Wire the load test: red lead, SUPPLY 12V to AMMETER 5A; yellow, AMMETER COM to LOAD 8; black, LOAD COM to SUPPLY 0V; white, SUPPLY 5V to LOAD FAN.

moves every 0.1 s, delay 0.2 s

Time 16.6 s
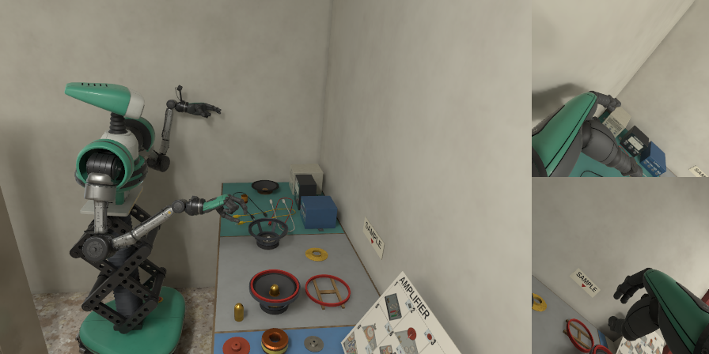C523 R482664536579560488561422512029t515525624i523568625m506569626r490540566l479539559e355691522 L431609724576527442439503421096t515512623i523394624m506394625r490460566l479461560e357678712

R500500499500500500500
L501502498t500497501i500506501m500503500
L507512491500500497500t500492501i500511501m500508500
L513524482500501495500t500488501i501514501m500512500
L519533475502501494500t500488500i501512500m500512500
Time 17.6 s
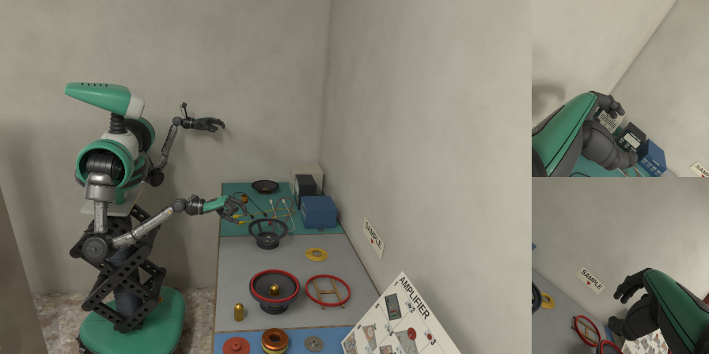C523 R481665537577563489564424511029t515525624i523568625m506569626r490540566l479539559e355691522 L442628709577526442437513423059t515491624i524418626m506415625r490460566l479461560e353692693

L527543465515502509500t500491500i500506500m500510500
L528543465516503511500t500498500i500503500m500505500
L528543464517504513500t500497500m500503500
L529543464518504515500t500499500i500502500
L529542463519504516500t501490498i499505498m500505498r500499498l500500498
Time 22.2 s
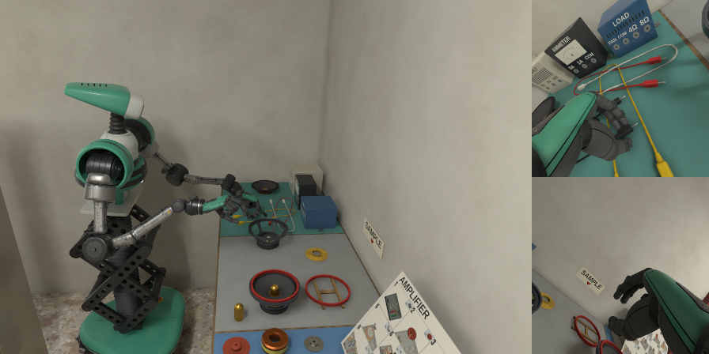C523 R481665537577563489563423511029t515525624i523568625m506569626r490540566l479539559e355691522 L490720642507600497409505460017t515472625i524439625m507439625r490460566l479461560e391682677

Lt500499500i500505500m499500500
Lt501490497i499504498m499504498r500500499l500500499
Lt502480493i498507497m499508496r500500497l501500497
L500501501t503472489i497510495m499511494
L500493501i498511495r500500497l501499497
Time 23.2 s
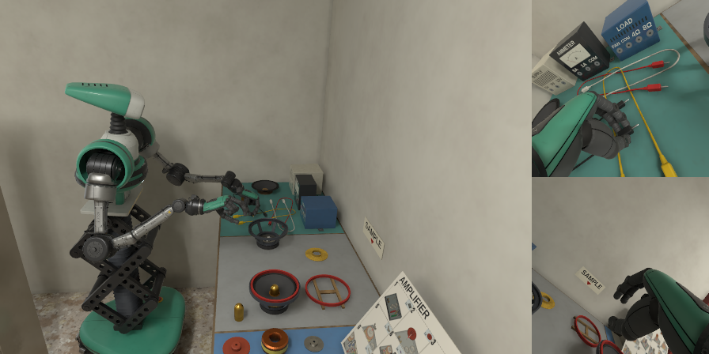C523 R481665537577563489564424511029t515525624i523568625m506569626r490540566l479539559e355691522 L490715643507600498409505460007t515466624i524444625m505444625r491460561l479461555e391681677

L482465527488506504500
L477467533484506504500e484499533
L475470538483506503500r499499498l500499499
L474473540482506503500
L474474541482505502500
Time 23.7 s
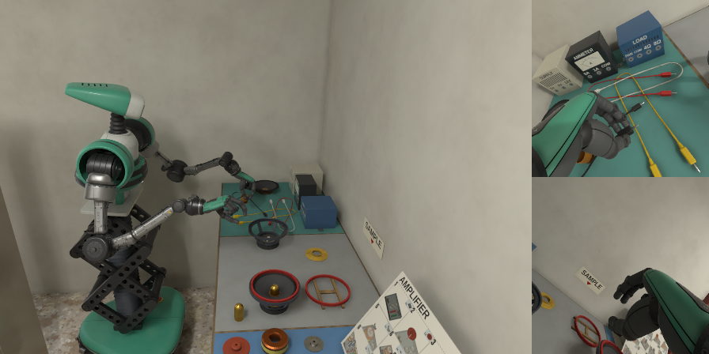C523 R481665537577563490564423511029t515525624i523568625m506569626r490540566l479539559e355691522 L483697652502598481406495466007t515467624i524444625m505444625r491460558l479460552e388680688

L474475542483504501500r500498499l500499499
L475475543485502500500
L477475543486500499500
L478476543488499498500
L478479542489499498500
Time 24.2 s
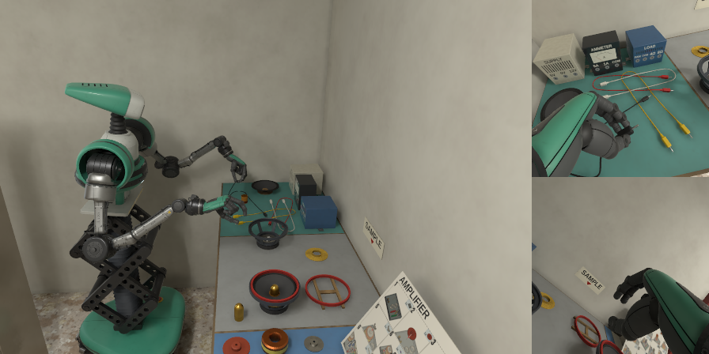C523 R481665537577563490563423511029t515525624i523568625m506569626r490540566l479539559e355691521 L470683672498588453404485477007t515467624i524444625m505444625r490458556l478458551e375681702

L479481540490499497500
L481483538490499496500
L483486535492499496500
L485489532493499496500
L488490528494499496500
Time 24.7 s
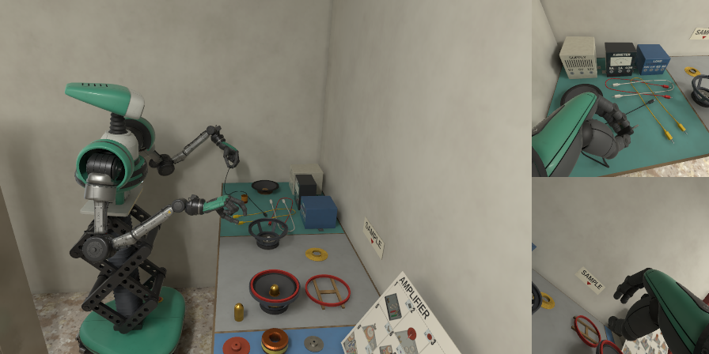C523 R481665537577563489563423511029t515525624i523568625m506569626r490540566l479539559e355691522 L459671692503577436404486478007t515467624i524444625m505444625r490457556l478458551e365680707

L490493524496499497500
L494495514498499498500
L497498505t502475490i497513494
hold
hold
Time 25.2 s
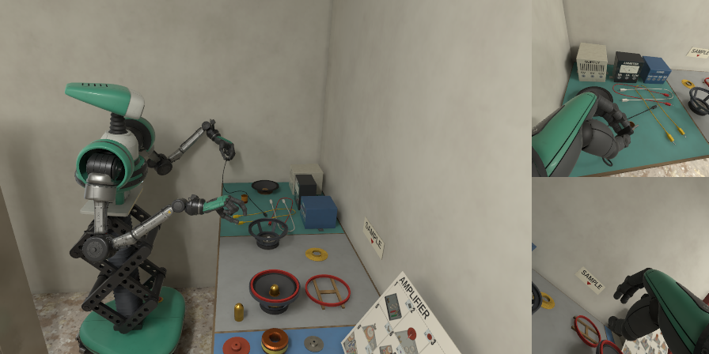C523 R481665537577563489564423511029t515525624i523568625m506569626r490540566l479539559e355691522 L454666705509570430403490477007t515467624i524444625m505444625r490457556l478458551e362680709

hold
hold
L501510492505501501500
L501520483511503503500
L501528476515504503500e493506495
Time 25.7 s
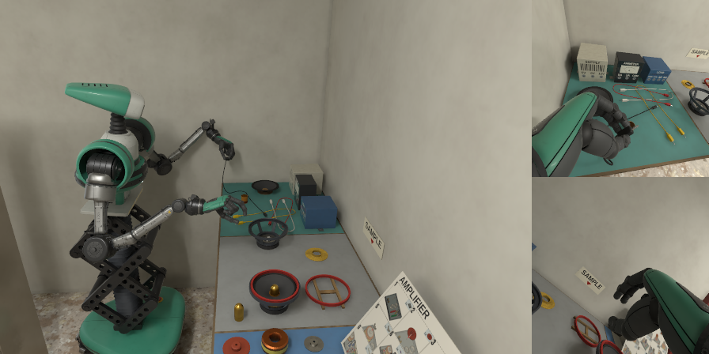C523 R481665537577563489564424511029t515525624i523568625m506569626r490540566l479539559e355691522 L454666705509571430403490477007t514467624i524445625m505444625r490457556l478458551e361680709

L501530474516503503500
L501531472516502503500
L501530473515502502500
L501530474514501501500
L501529474513501501500
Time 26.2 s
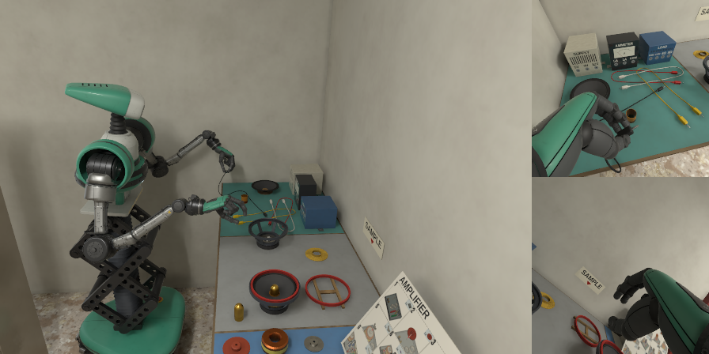C523 R481665537577563489564424511029t515525624i523568625m506569626r490540566l479539559e355692522 L454682693502587451403490479007t514467624i524445625m505444625r490457556l478458551e358683707

L501527475512501501500
L500526475512500501500
L500525474512499500500
L500524473512498499500
L500523472512498498500
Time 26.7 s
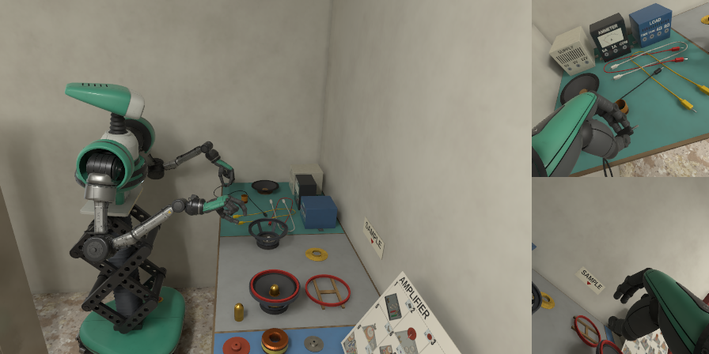C523 R481665537577563489564424511029t515525624i523568625m506569626r490540566l479539559e355692522 L454697681500596473403494479007t514467624i524445625m505444625r490457556l478458551e354685704

L500523472512498497500
L500523475510498496500t502474490i496514494
L500524479508497496500
L500524486506498498500
L500522492503499499500
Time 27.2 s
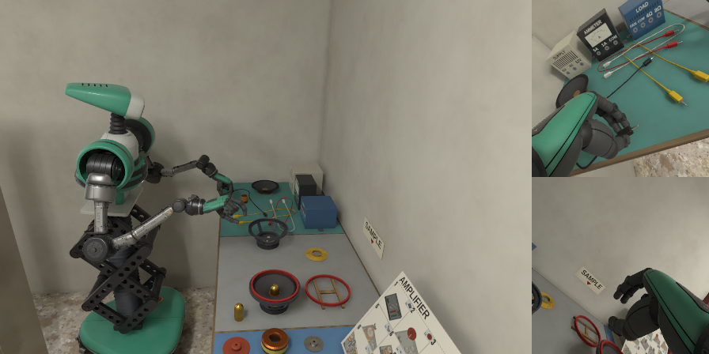C523 R481665537577563489564424511029t515525624i523568625m506569626r490540566l479539559e355692522 L454710668505600492403503475007t514467624i523445625m505444625r490457556l478458551e353689699

L500519498
L500515500
L500508501
hold
hold
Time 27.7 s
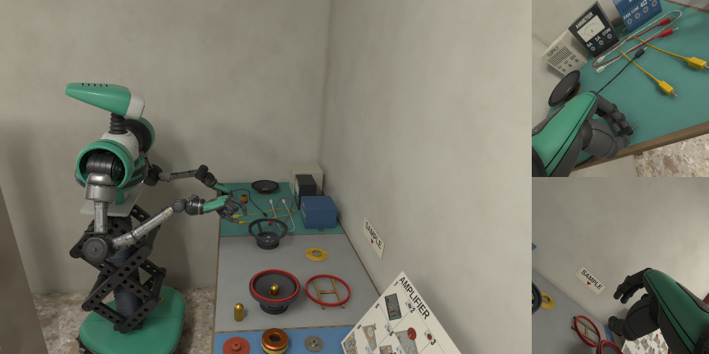C523 R481665537577563489564424511029t515525624i523568625m506569626r490540566l479539559e355692522 L455720666506600497404505473007t514467624i522444625m505444625r490457556l478458551e351691695

hold
hold
hold
L500499500
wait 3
Lt501487496i499507498m500506498
Lt501500500i500501500m500501500
Lt500501500i500499500m500499500
Lt500501500i500499500m500498500
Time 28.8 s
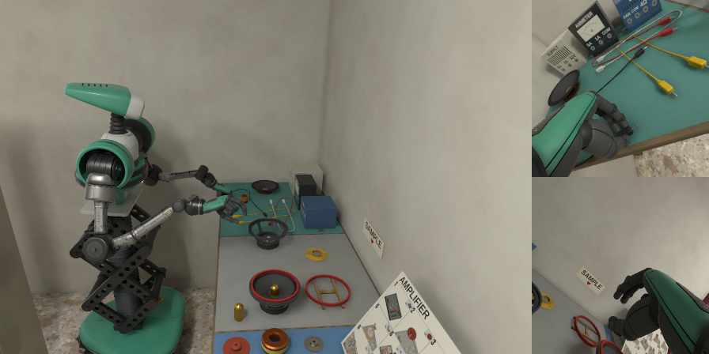C523 R481665537577563489564424511029t515525624i523568625m506569626r490540566l479539559e355692522 L455720666507600497404505473008t514467624i522444625m505444625r490457556l478458551e351691695

Lt500501499i500498499
L500499501t500502500i500497500m500497500
L499492502t500507500i500491500m500491500r500500503l501502502
L499483504t501506500i501490500m501490500r500501504l500501502
L499475506r500502507l501502506
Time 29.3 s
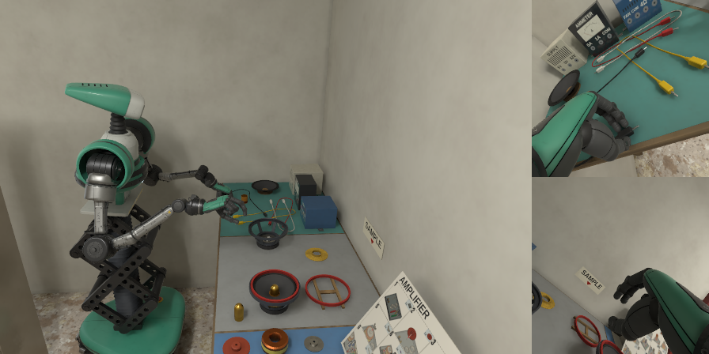C523 R481665537577563489564424511029t515525624i523568625m506569626r490540566l479539559e355692522 L454720666507600496404505473015t514470624i522441625m505440625r490457556l478458551e351691695

L502472506500499500500t501501500m501497500l500500504
L514473503500498500500r500499503l500501502
L528478498500497500500r500500502l500500502
L541487492500497500500r500500502
L549496488500496500500
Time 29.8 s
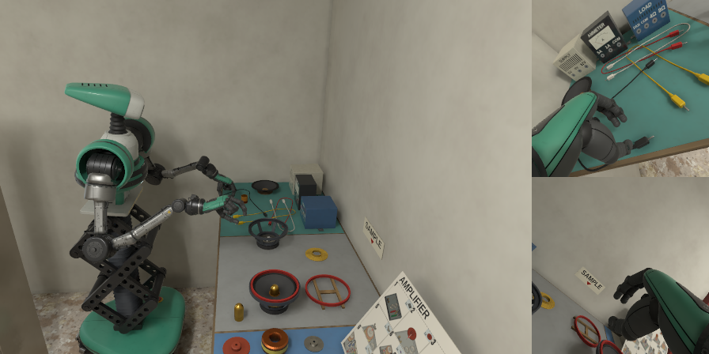C523 R481665537577563489563423511029t515525624i523568625m506569626r490540566l479539559e355692522 L456708668507600497404506472029t515476624i523432625m506432625r490459563l478460556e356690696

L551502486500496500500r500501501l500500502
L549504486500496500500r500501501
L545505487500497499500
L542505488500497499500l501501501
L538505490500497499500
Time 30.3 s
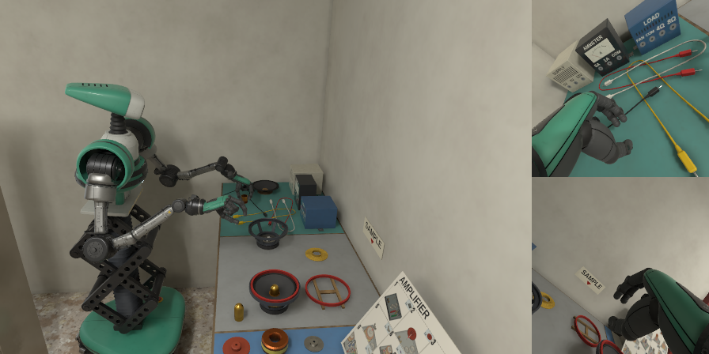C523 R481665537577563489564424511029t515525624i523568625m506569626r490540566l479539559e355692522 L482706662506600497407504465029t515475624i523431625m506431625r490460566l478460559e379687685

L534503490500497499500e528482489
L530502491e526480497
L525500494500498499500e522480499
L515501497e513488499
hold
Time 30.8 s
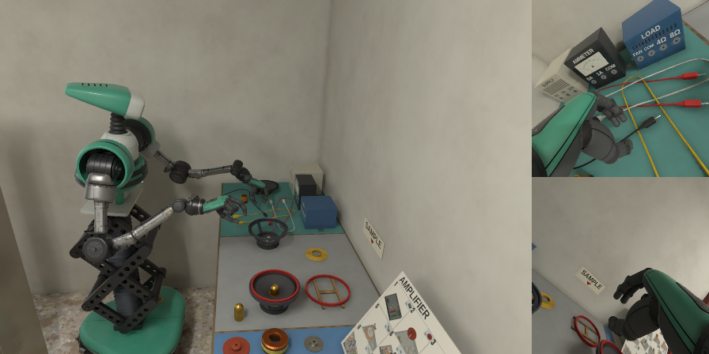C523 R481665537577563489564423511029t515525624i523568625m506569626r490540566l479539559e355691522 L500708657507600497408505461029t515475624i523431625m506431625r490460566l479461560e394679678

hold
hold
L504507493e504496499
L507514486501500500500e509493496
L508517485e509494492
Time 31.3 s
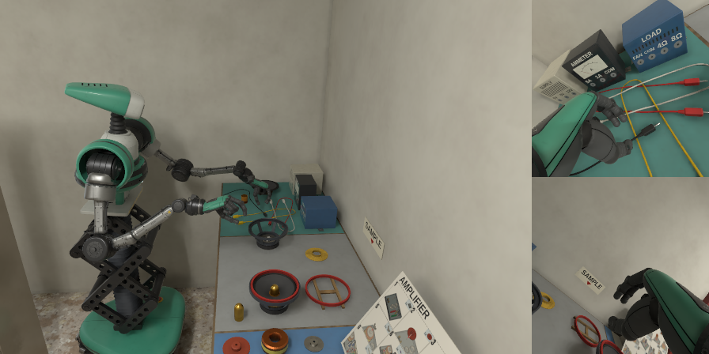C523 R481665537577563489564424511029t515525624i523568625m506569626r490540566l479539559e355691522 L503708656507600497409505460029t515475624i523431625m506431625r490460566l479461560e398676677

L507518487
L505517492500500500500
L501516497
L500513500
L499510500
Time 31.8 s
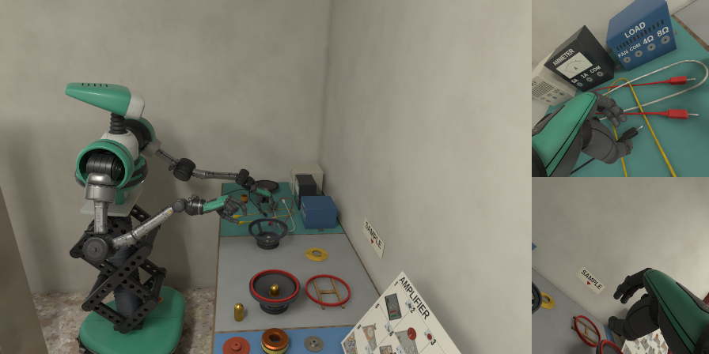C523 R481665537577563489564424511029t515525624i523568625m506569626r490540566l479539559e355691522 L507717650507600498409505460029t515475624i523431625m506431625r490460566l479461560e401673673

L500506500
hold
hold
hold
Lt501497500i501501500m500503500
Lt501495500i501504500m500505500
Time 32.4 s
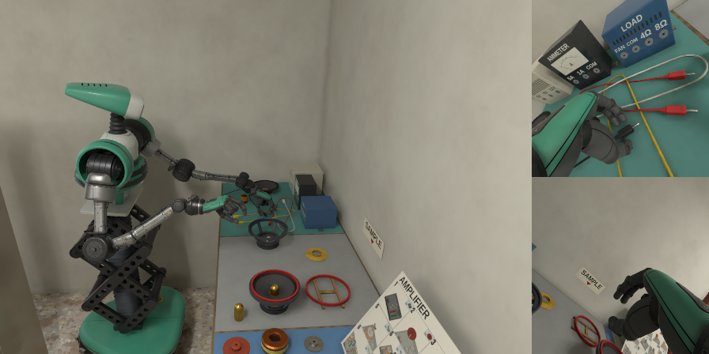C523 R481665537577563489563423511029t515525624i523568625m506569626r490540566l479539559e355691522 L507720650507600498409506460029t514476624i523431625m506431625r490460566l479461560e401674672

Lm500505500
Lt501494500i500504500m500505500
Lt500494500i500504500m500505500
Lt500494500i500504501m500505500
Lt500493499i500504500m500505499
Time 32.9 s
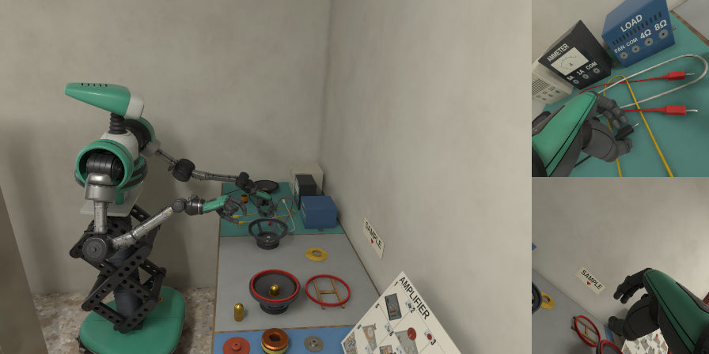C523 R481665537577563489563423511029t515525624i523568625m506569626r490540566l479539559e355691522 L506720650507600498409505460021t515473625i524436625m506438625r490460566l479461560e401674672

Lt500492499i500505500m500505500
Lt500493499i500506500m500505500
Lt500498500i500505500m501500500
Lt501493498i499502499m500502498l500500499
Lt502483495i498506497m500507496r500499498l500500498
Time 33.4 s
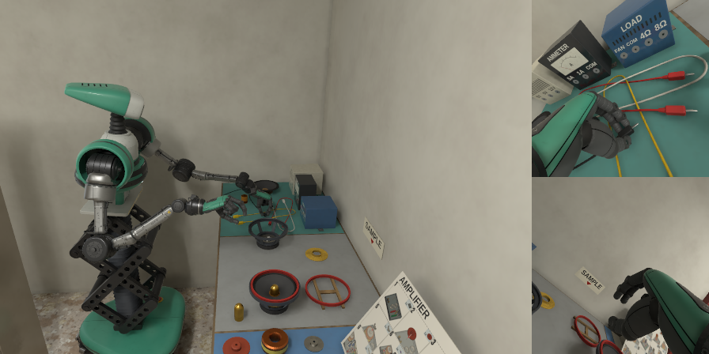C523 R481665537577563489563423511029t515525624i523568625m506569626r490540566l479539559e355691522 L507720650507600498409505460010t515468625i524442626m506444626r490460566l479461560e401674672

Lt503474490i497510495m499511494r500500497l500500497
Lt503473489i498512495m499512494r500500497l501500497
Lr500500497
Lr500500497l501499497
Lr500500497
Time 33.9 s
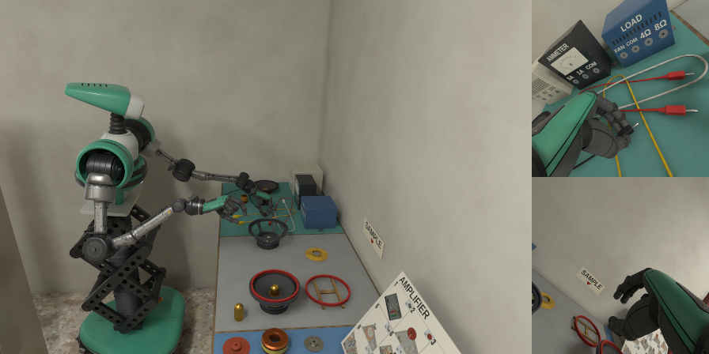C523 R481665537577563489563423511029t515525624i523568625m506569626r490540566l479539559e355691522 L507720650507600498409505460007t515466624i524443625m506444625r490460563l479461557e401674672

Lm499512494r500500497l500500498
Lr500500497l500500498
hold
hold
Lr499499498l500499499
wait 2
Lr500498499l500499499
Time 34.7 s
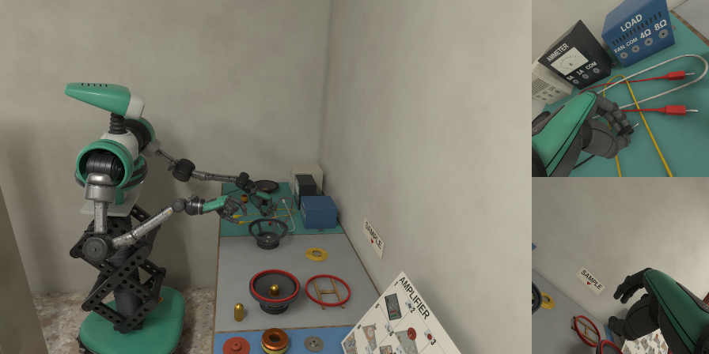C523 R481665537577563489563423511029t515525624i523568625m506569626r490540566l479539559e355691522 L507720650507600498409506460007t515466624i525443625m506444625r490459557l479460552e401674672

hold
L500500501
L500492501
L500482501
L500471501
L498465502
L496460506497500499500
L493456512495501499500
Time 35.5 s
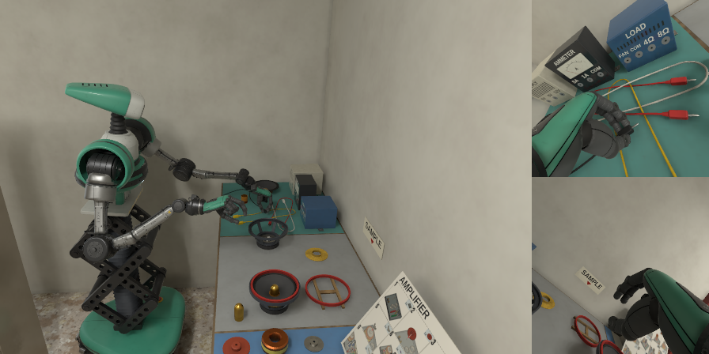C523 R481665537577563489564424511029t515525624i523568625m506569626r490540566l479539559e355691522 L507714650507600498409506460007t515466624i525443625m506444625r490458556l478459551e401673674

L489454520492501498500e494499525
L485454525489502497500e490500529
L482456530487502496500
L480457533486502496500
L479460535486502497500
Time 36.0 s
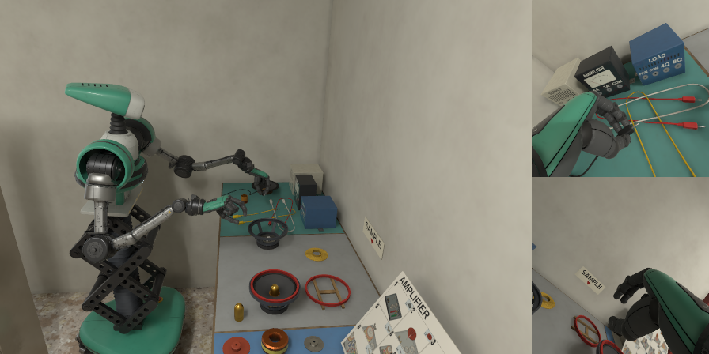C523 R481665537577563489564424511029t515525624i523568625m506569626r490540566l479539559e355692522 L502692657510599487408504460007t515466624i525443625m506444625r490458556l478459551e399673683

L478462536486502497500
L477464536486501497500
L476465537486501497500
L474467537487501498500
L472469537488500499500
